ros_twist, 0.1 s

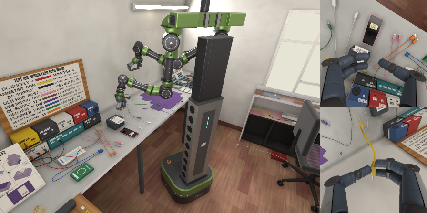R 461 400 1250, 28 49 -83, -28 87 42, 5, tips 0 -12 127, 12 10 130, -12 9 130. L 180 588 1042, 0 0 -100, -75 66 0, 19, tips 0 19 129, 12 -18 131, -12 -18 131. Base. Camera -992 860 1757, 76 -40 -50, -46 -89 2

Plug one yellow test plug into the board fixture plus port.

right_twist: {linear: {x: 0.046, y: 0.123, z: 0.219}, angular: {x: -0.36, y: -0.52, z: 0.81}}
right_gripper: {position: 0.000}
right_thumb: {thumb_x: 0.000, thumb_y: 0.000, thumb_z: 0.000}
right_index: {index_x: 0.000, index_y: 0.000, index_z: 0.000}
right_middle: {middle_x: 0.000, middle_y: 0.000, middle_z: 0.000}
left_twist: {linear: {x: 0.000, y: 0.000, z: 0.000}, angular: {x: 0.00, y: 0.00, z: 0.00}}
left_gripper: {position: 0.019}
left_thumb: {thumb_x: 0.000, thumb_y: 0.000, thumb_z: 0.000}
left_index: {index_x: 0.000, index_y: 0.000, index_z: 0.000}
left_middle: {middle_x: 0.000, middle_y: 0.000, middle_z: 0.000}
cmd_vel: {linear: {x: 0.000, y: 0.000}, angular: {z: 0.00}}
